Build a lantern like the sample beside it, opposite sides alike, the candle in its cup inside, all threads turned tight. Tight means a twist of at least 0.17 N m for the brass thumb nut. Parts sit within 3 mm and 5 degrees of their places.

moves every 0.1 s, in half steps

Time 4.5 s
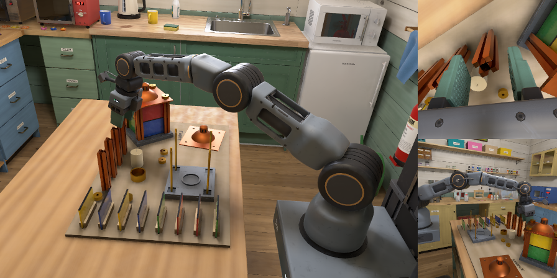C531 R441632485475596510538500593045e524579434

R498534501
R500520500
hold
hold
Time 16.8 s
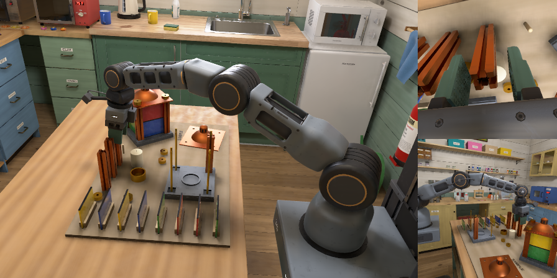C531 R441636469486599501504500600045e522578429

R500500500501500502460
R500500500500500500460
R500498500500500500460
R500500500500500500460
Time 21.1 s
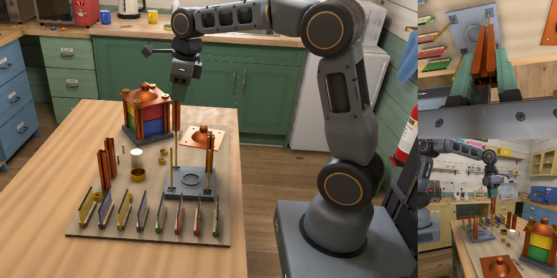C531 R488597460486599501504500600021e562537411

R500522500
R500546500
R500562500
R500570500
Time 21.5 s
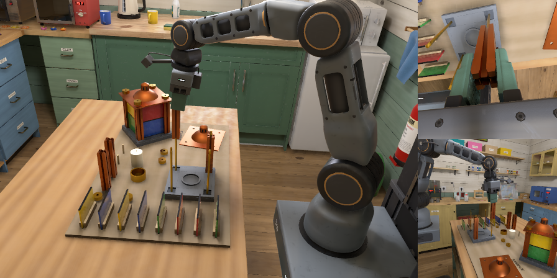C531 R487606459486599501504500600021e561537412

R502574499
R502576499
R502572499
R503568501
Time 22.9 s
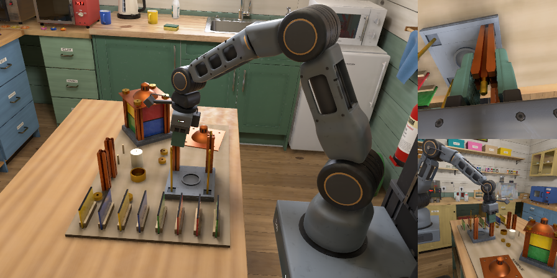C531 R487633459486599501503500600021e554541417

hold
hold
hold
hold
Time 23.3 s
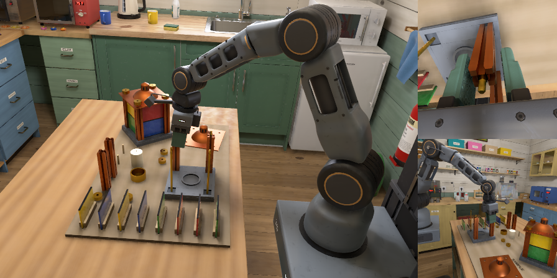C531 R488633460486599501503500600032e554541417

hold
hold
R499500498
hold
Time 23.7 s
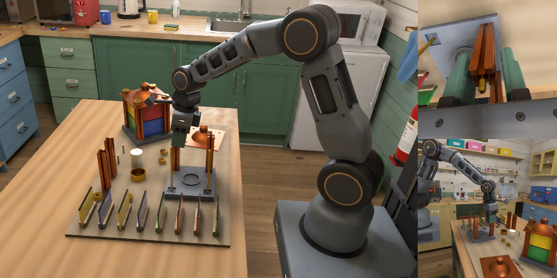C531 R488633459486599501503500600032e554541417

hold
hold
hold
R500476500
R498450501
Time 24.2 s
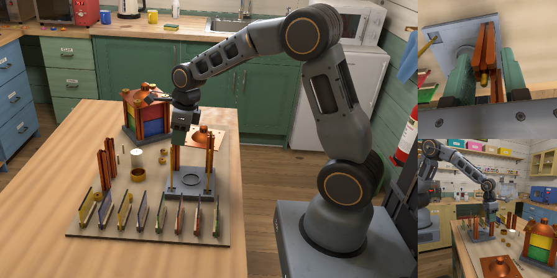C531 R487629459486599501503500600032e555541416

R494432500
R485432499499500498513
R454458495501500496500
R422494489499500492500
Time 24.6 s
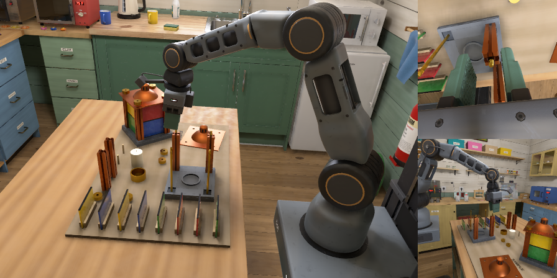C531 R483618459487599501503499600032e555540415

R407516488499500490500
R407518488499498492500
R407518488500498494500
R405520488499500492500
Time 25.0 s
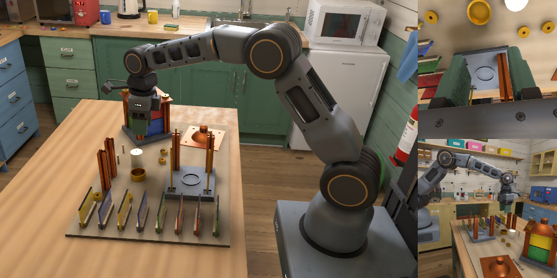C531 R460621456495600500503500600045e538552419

R409520489499500492500
R422516489500500494500
R444510492
R465508495500500500500
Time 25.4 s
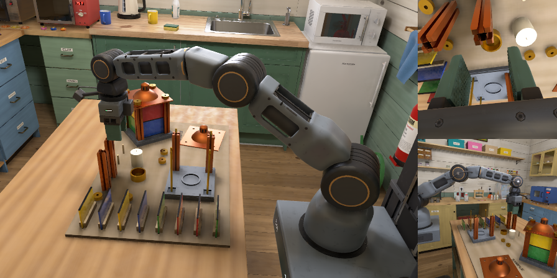C531 R445625454500600500503500600045e523569421

R485502501500500500500
hold
hold
hold
hold
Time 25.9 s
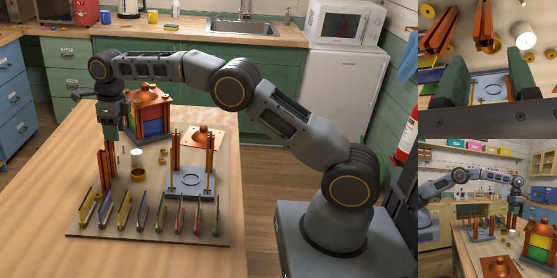C531 R444625454500600500503500600045e522572421

R492514501500502500500
R487528500500504500500
R487538500
R493540498
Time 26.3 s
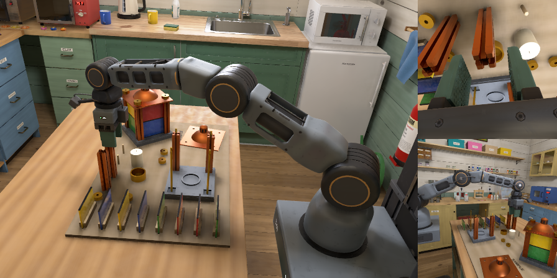C531 R441631454500600500505500600045e520575422

R497536499
R500530500
R500516500
hold
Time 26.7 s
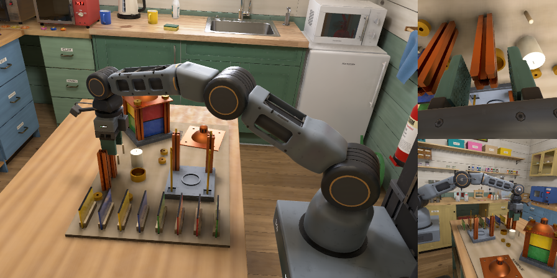C531 R441636454500600500505500600045e519577422

hold
R500500500500500500460
R500500500500500500460
R500500500500500500460
hold
R500500500500500500460
R500500500500500500466
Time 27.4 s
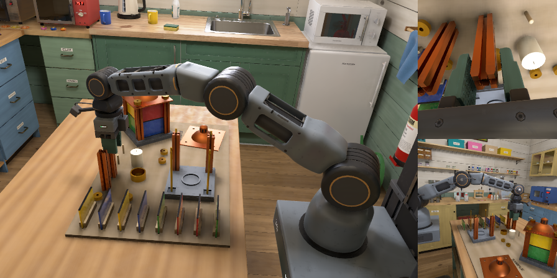C531 R441636454500600500505500600025e519577422

hold
hold
hold
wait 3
R500476500
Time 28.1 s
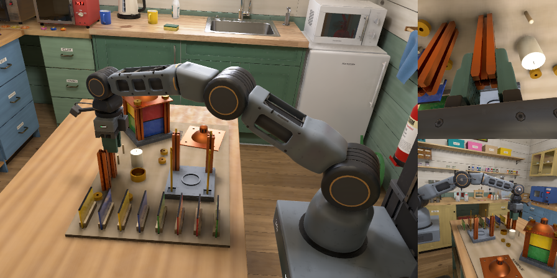C531 R441636454500600500505500600021e519577422

R500448500
R500426500
R504422499
R523424494
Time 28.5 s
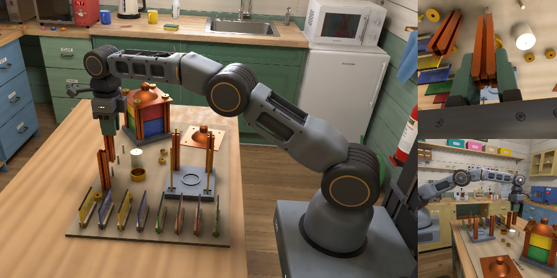C531 R442620453500600500505500600021e520575422

R547432488
R568434481
R581444477
R586446475
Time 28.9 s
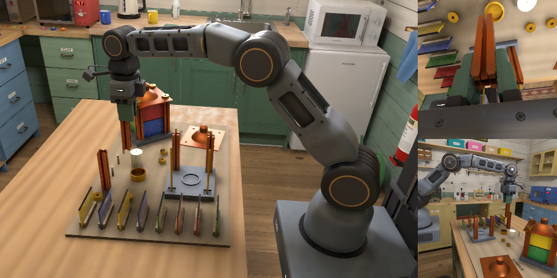C531 R458607449499600500505500600021e533555417

R586446475
R585446475
R587446476
R591452475
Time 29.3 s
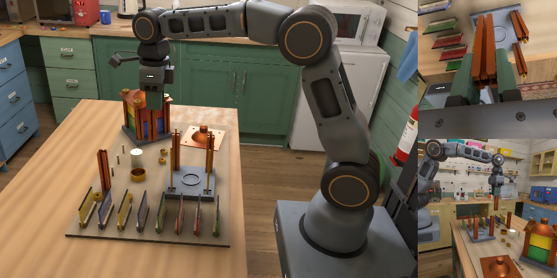C531 R477596443499600500505500600021e551541410

R592460473499498498500
R596474471
R598486473
R597496473
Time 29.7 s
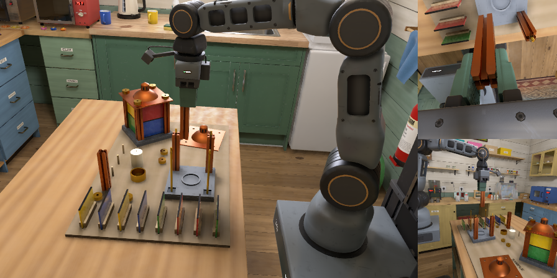C531 R498591437500600500504500600021e571533401

R588502474
R569506480
R547504488
R523502494
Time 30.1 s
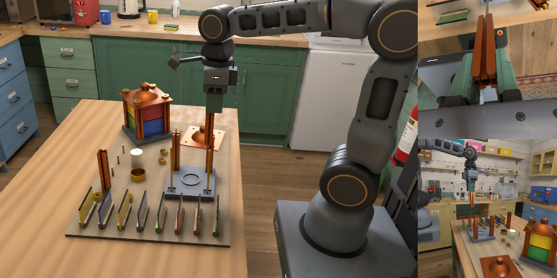C531 R512592433500600500504500600021e585532395

hold
hold
hold
R498512501500498500500
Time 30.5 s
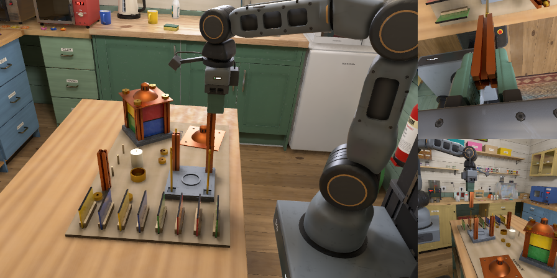C531 R512592433500600500504500600021e586532394

R498522501500496500500
R498522501
R500514500
R500510500
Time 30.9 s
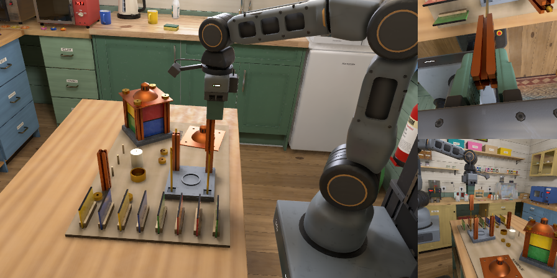C531 R512597433500600500502500600021e585532395

R500510500
hold
hold
R499500498501500502500
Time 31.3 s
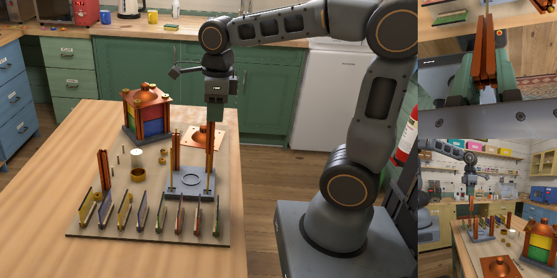C531 R512598433501600500502500600021e584532395

hold
hold
R498520501
R498544501
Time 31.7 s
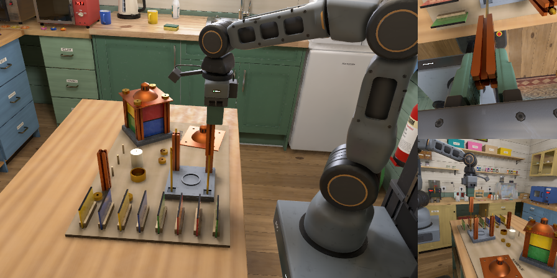C531 R512601433500600501502499600021e584532395

R500562500
R500572500
R500574500
R502574499
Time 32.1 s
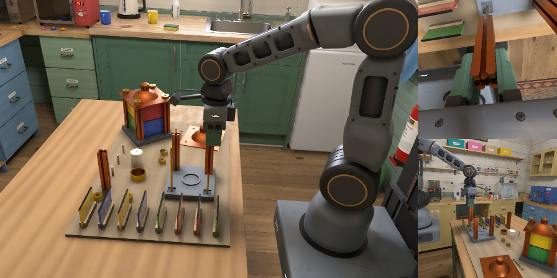C531 R512617433500600500502500600021e580532397

R502572499
R500566500
R500552500
R500534500
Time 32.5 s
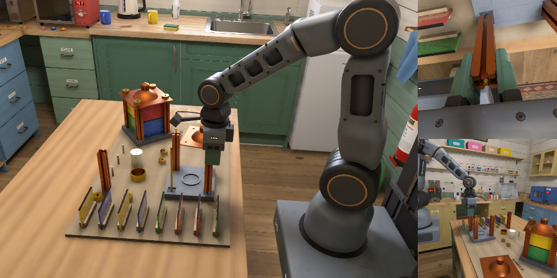C531 R512630433500600500502500600021e574533401

R500520500
R500516500
hold
hold
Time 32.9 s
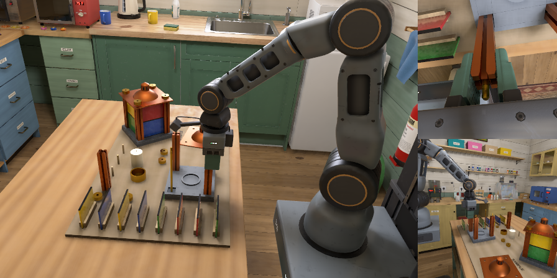C531 R512633433500600500502500600021e572533402

hold
R500500500500500500511
hold
hold
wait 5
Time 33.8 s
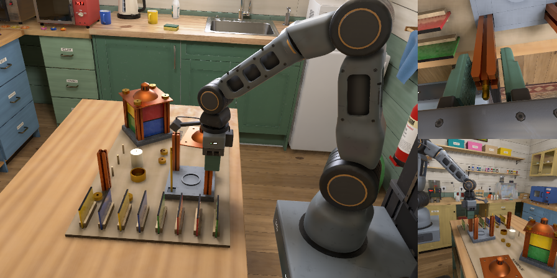C531 R512633433500600500502500600032e572533402

hold
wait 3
R500474500
R498448501500500500513
R494432500
